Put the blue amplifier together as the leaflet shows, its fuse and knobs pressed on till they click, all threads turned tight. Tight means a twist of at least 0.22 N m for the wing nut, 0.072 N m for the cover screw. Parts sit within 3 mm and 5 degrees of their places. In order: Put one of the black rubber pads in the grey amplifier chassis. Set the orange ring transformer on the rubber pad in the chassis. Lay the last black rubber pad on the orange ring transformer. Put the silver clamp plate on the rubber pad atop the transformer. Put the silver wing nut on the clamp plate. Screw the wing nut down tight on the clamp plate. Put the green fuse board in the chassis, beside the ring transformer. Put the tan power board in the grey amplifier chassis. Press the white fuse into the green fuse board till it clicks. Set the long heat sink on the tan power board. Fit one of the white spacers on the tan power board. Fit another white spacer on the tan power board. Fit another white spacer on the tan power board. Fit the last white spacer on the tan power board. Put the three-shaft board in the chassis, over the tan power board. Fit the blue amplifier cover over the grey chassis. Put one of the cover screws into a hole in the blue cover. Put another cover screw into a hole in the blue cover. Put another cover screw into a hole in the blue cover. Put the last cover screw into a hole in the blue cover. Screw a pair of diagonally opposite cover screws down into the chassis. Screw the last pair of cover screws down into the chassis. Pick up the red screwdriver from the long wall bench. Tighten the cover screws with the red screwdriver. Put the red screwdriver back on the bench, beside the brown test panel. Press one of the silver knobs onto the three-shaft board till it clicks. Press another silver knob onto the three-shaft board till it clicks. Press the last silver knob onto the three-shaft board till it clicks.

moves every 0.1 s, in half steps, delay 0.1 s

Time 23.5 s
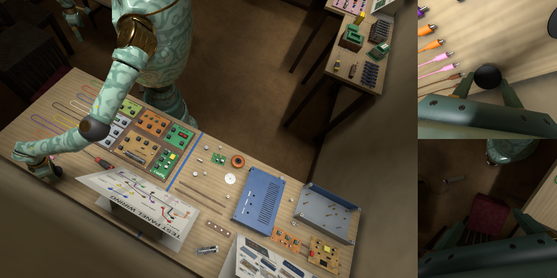C563 R343728518500600500520500402110e384655574 L354747323494600496542499409058e426663332

L565464582502554498500
L568474587502556498500
L568478587502556498500
L569480585500554498500
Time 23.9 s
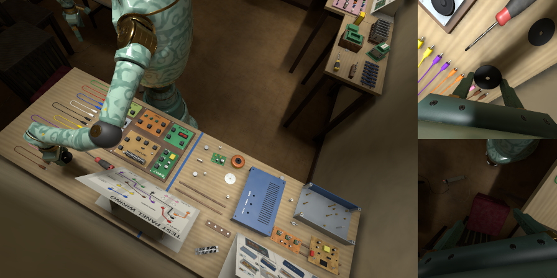C563 R343728518500600500520500402110e384655574 L368740340493600499504499400058e438657326

L565482582500552498500
L559484573502546498500
L547488559502536498500
L533490542500526498500
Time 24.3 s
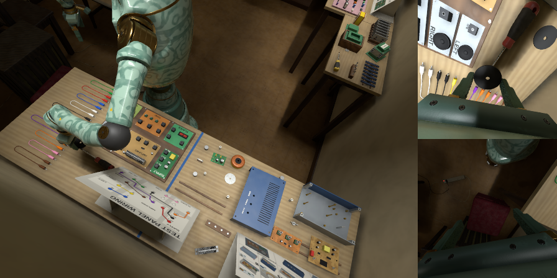C563 R343728518500600500520500402110e384655574 L381736357493600502469500405058e444655324

L518494523500516498500
hold
hold
hold
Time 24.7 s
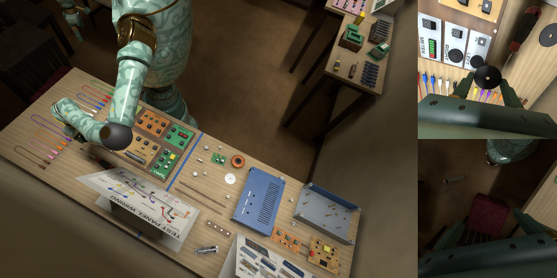C563 R343728518500600500520500402110e384655574 L384735361494600503459500409058e445654323

B499501501
B495505507
B490510515
B486515523
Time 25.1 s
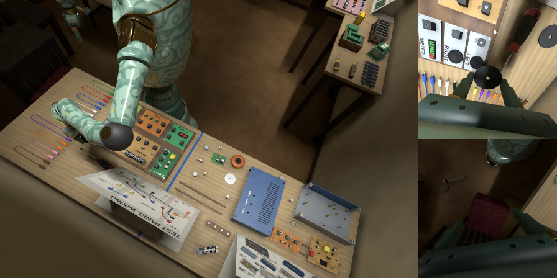C563 R343728515500600500521500402110e384655570 L386735359495600502461500408058e450654322

B481520530
B476524537
B472527542
B469530547
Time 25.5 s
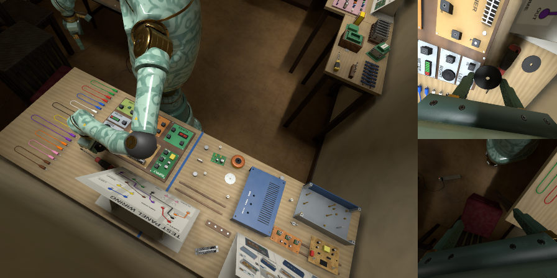C563 R349728497500600500530500405110e384655555 L407735346494600502470500405058e476654314

B467533551
L502500500 B465535553
B464535554
B464534554
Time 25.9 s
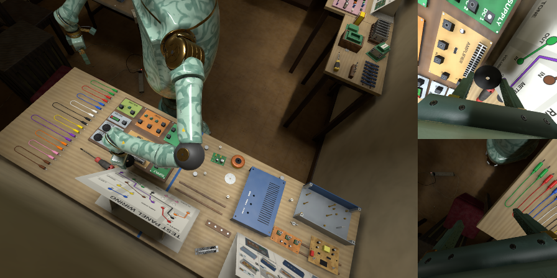C563 R362728470500600500545500410110e388655532 L442735329494600501485500401058e516654309

B466533552
B468532549
B470529545
B474526540
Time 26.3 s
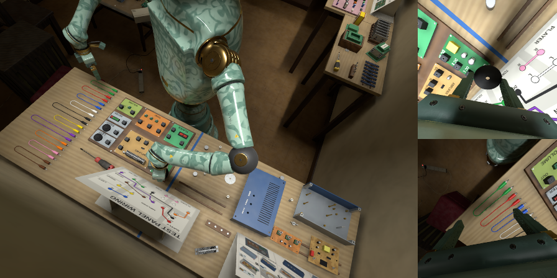C563 R378728445500600500558500418110e394655511 L479735318494600500500500400058e554654309

B478522534
B483518527
B488513519
B493507511
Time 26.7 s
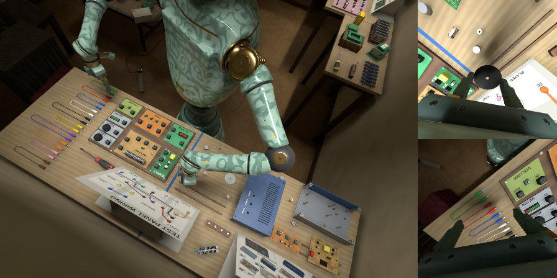C563 R391727431500600500565500424110e399655500 L503735315493600500509500400058e576654312

B497504505
B499506507
B499513514
B498521523
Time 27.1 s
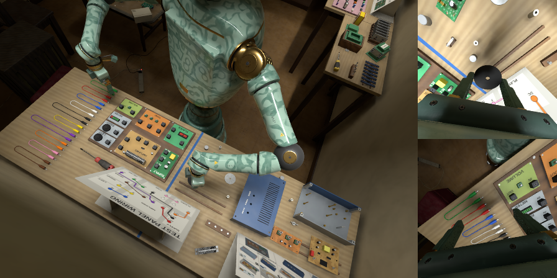C563 R393728427500600500567500426110e401655495 L508735314494600499512500401058e582654312

B497529531
B496536538
B495541544
B494545549
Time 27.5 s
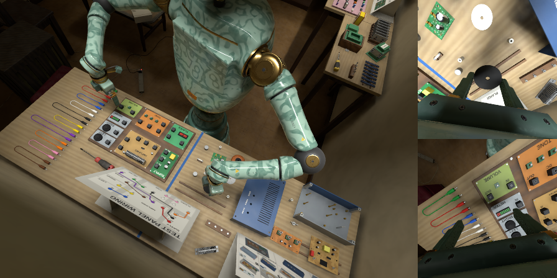C563 R405728406500600500574500433110e406655471 L531735304494600499522500402058e606654310

B493549553
B493551555
B493552556
B493551555
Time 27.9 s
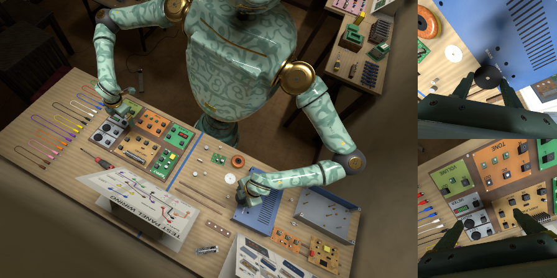C563 R427728375500600500584500445110e418655439 L568735294494600498537500407058e642654312

B494549553
B494546549
B495542544
B496536538
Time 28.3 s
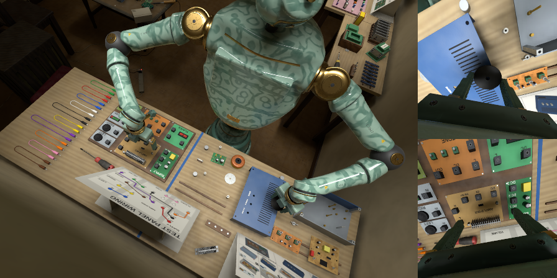C563 R454728348500600500591500459110e434655412 L605735290494600497551500414058e674654319

B497529532
B498522524
B498514515
hold
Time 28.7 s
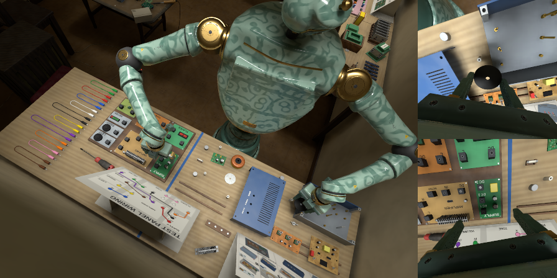C563 R470728335500600500594500467110e443655399 L626735291494600496558500419058e690654324

hold
hold
hold
hold
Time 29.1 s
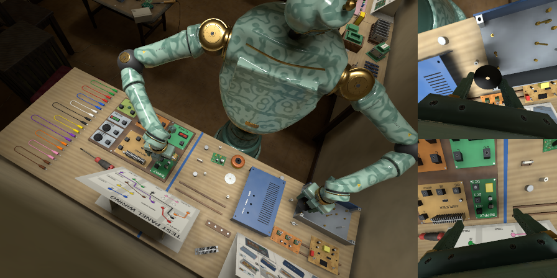C563 R470728335500600500595500467110e443655399 L627735291495600496558500419058e690654324

hold
hold
L518498489
L543496477
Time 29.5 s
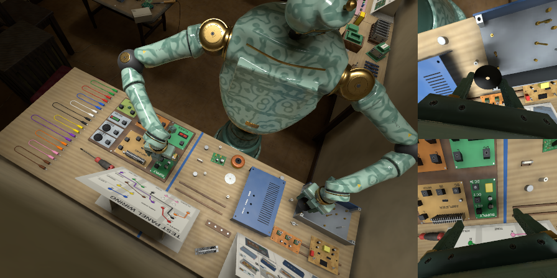C563 R471728335500600500595500467110e443655399 L627735291495600496558500419058e690654325

L565494466
L578492459
L583492453498502500500
L587492452
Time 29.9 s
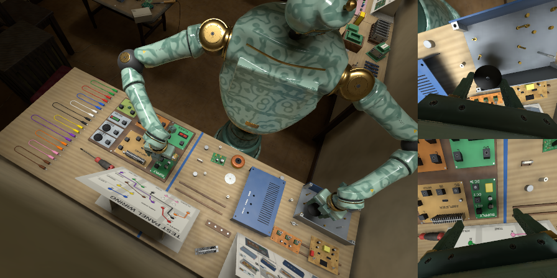C563 R471728335500600500595500467110e443655399 L641734283495600497558500419058e695648328

L590492450
L590494450
L580502457
L569510463
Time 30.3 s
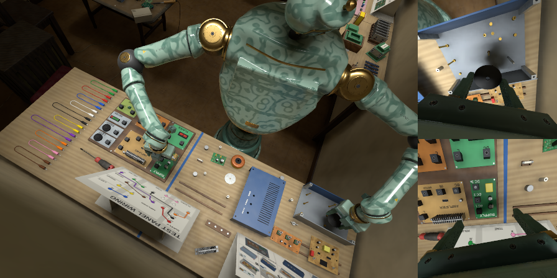C563 R471728335500600500595500467110e443655399 L660733272495600497558500418058e696645330

L547522474
L525530486
L509520495498502498500
L504506501
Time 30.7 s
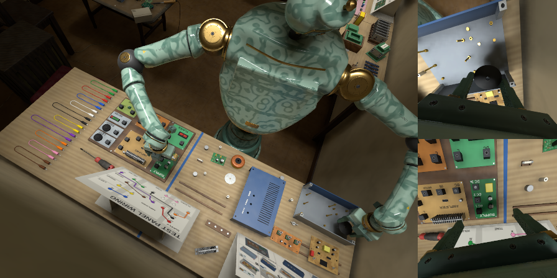C563 R471728335500600500595500467110e443655399 L669738267495600496558500418058e695648329

hold
hold
L507504505
L514508511502500502500
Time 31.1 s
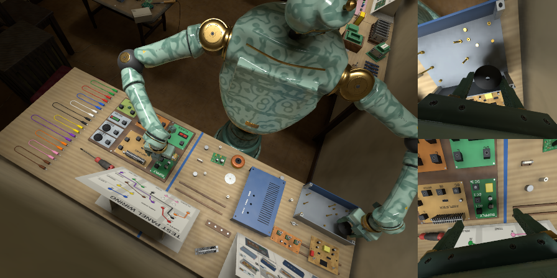C563 R471728335500600500595500467110e443655399 L669738268495600496557499418058e695648329

L510506510
L505502505
hold
hold
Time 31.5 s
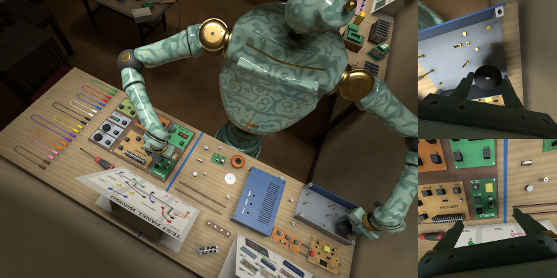C563 R471728335500600500595500467110e443655399 L671739269494600497557500418058e696648330

L500500500500500498500
L500502498
L500506500
L500506500
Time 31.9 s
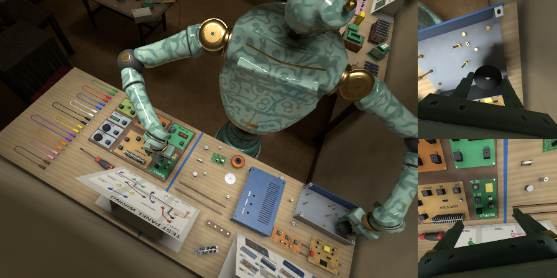C563 R471728335500600500595500467110e443655399 L671740269495600497557500418058e695648329

L500506500
L500506500
L498506502
L498506502
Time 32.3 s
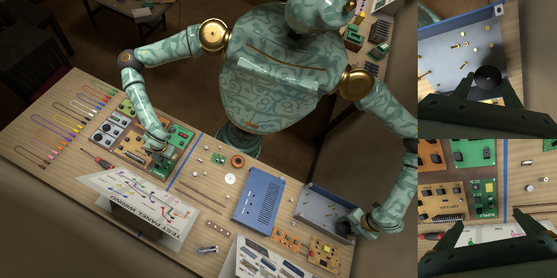C563 R471728335500600500595500467110e443655399 L671742269495600497557500418058e695649329

hold
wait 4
L502498500
hold
hold
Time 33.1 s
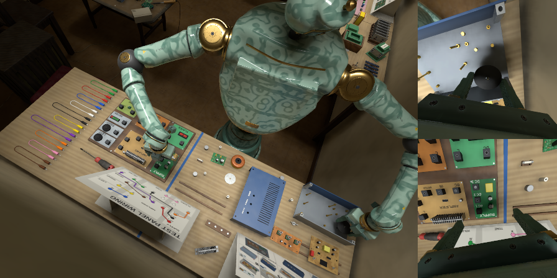C563 R471728335500600500595500467110e443655399 L671742269495600497557500418058e695649329

hold
L500506500
L500514500
L502522502
L502526502
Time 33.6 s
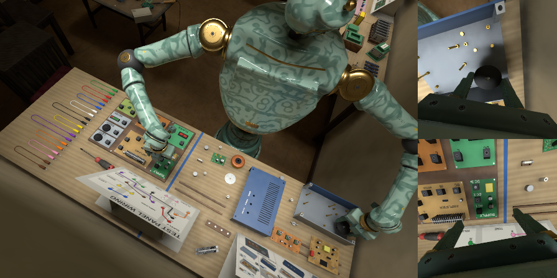C563 R471728335500600500595500467110e443655399 L671744269495600497557500418058e694651328

L500532500
L500536500
L500532500
L500524500
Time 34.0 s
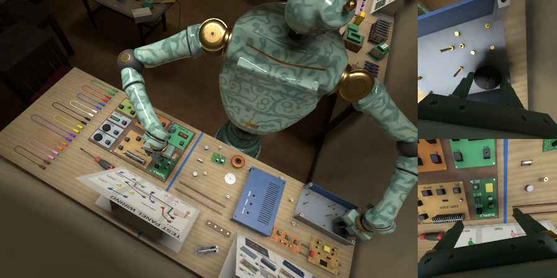C563 R471728335500600500595500467110e443655399 L671751269495600497557500418058e691655327

L500514502
L502508502
L500506500
L500506500
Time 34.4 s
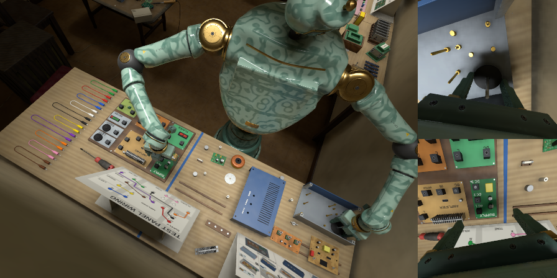C563 R471728335500600500595500467110e443655399 L671754269495600497557500418058e690657327

hold
hold
L500502500500500500511
hold
